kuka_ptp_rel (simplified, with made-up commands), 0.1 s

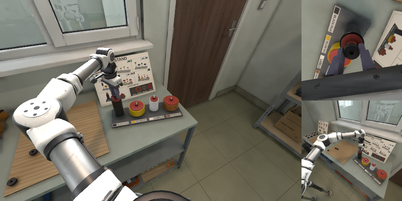R joints -68 100 93 72 79 89 24, 771 322 185, 2 -1 -100, 47 88 0, 31. Torso joints 581. Base. Camera 252 16 659, 72 15 -67, 20 -98 0

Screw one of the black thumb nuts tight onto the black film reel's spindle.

PTP_REL {A1 -0.13, A2 -0.32, A3 -0.49, A4 0.31, A5 0.63, A6 0.19, A7 11.62}
GRIP(25.2)
